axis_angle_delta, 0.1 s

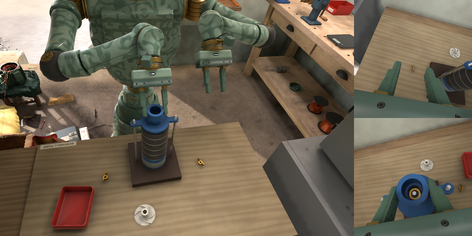R 554 -4 300, 70 0 -72, 0 -100 -1, 50. L 492 208 311, 72 0 -70, 0 -100 0, 42. Base. Camera 998 -91 782, -63 22 -74, 23 97 10

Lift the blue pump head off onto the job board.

right position: -0.1 -0.1 3.8; rotation: 0.27 -0.96 -0.05 0.5; gripper: 4.0
left position: -0.1 0.0 0.1; rotation: 0.20 -0.98 0.02 0.1
base: 0.0 0.0 0.0
